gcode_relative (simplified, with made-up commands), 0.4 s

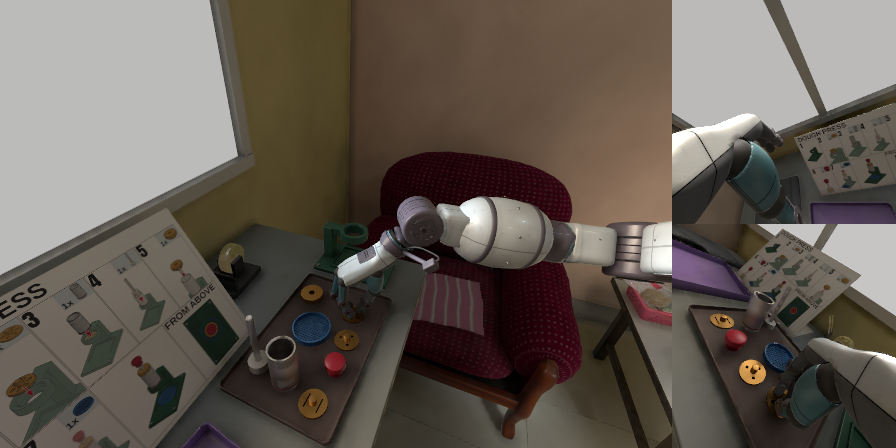R 507 -515 32, 6 1 -100, 97 22 6, 2, tips 22 48 152, 33 70 154, 8 70 153. L 761 -54 503, 0 0 -100, -100 0 0, 119, tips 22 14 152, 30 -130 154, 6 -130 154. Camera 473 1 584, 12 -84 -53, -99 -14 -1

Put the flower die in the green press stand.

T1 G91 G1 X1.8 Y-14.4 Z64.8 A-0.1 B-0.5 C-6.3 S0.0
